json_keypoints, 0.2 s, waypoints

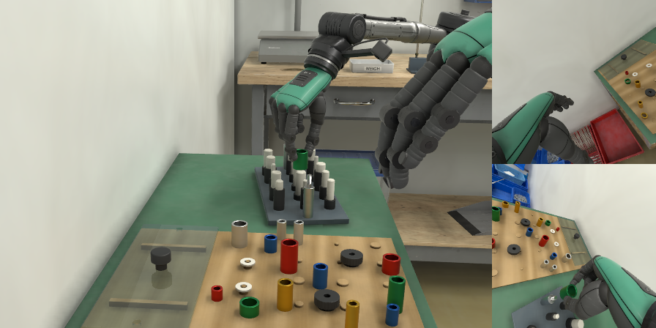R 523 -217 950, 1 -1 -100, 76 65 0, 10, tips 16 28 124, 16 62 126, 7 44 63, -10 41 57, -22 41 51. L 440 295 1095, 0 1 -100, -100 1 0, 96, tips 15 12 123, 21 -106 124, 4 -106 125, -13 -107 122, -28 -104 102. Base. Camera 603 702 1227, 1 -95 -31, -100 -1 1
{"right": {"points": [522.2, -215.2, 1070.2, 511.4, -226.7, 950.3, 534.3, -206.9, 950.1], "thumb": [15.9, 28.0, 124.0], "index": [15.8, 62.5, 125.7], "middle": [6.9, 44.1, 63.4], "ring": [-10.0, 41.4, 56.8], "little": [-21.6, 40.8, 51.4]}, "left": {"points": [440.5, 294.1, 1215.0, 382.3, 295.3, 1095.1, 498.3, 294.4, 1094.9], "thumb": [15.1, 12.0, 123.1], "index": [21.1, -105.7, 124.2], "middle": [4.0, -106.2, 125.3], "ring": [-12.5, -106.9, 121.5], "little": [-28.1, -104.4, 102.2]}, "base": [0.0, 0.0, 0.000]}

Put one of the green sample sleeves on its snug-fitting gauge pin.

{"right": {"points": [543.1, -259.1, 1064.9, 535.3, -267.5, 945.1, 550.3, -254.2, 944.8], "thumb": [17.2, 41.8, 120.1], "index": [17.8, 48.1, 121.3], "middle": [6.9, 44.5, 62.6], "ring": [-10.6, 41.9, 56.4], "little": [-21.2, 40.7, 51.3]}, "left": {"points": [440.9, 293.8, 1214.6, 382.5, 295.0, 1094.8, 498.5, 294.2, 1094.4]}, "base": [0.0, 0.1, 0.000]}
